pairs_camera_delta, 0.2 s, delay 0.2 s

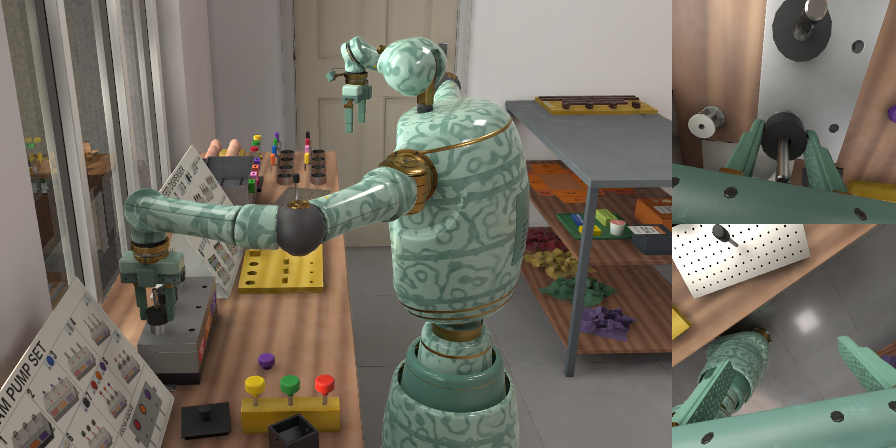R 58 -299 2219, 0 93 38, 32 -36 88, 110. L -342 171 1433, 1 93 38, 100 2 -6, 41. Base. Camera 807, 0 -93 -37

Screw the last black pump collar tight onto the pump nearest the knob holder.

R: position x=+0 y=+0 z=+0 | L: position x=-1 y=-1 z=+0 rotation rx=+0.2 ry=+46.6 rz=+18.8 grip=-8 | base forward=+0 left=+0 turn_left=+0.0
